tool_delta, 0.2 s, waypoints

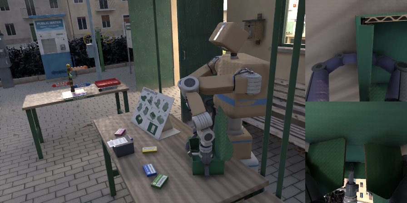R 240 740 1210, -5 68 -73, 100 0 -6, 126, tips 0 -92 134, 0 91 136. L 211 754 984, 1 100 3, 8 -3 100, 5, tips 0 17 128, 0 -5 128. Base. Camera 800, -3 33 94, 100 8 0

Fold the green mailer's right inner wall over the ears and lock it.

R499499501501500500500t500500501i500498501 L500502503498500500498t500501500i500499500 B500500500
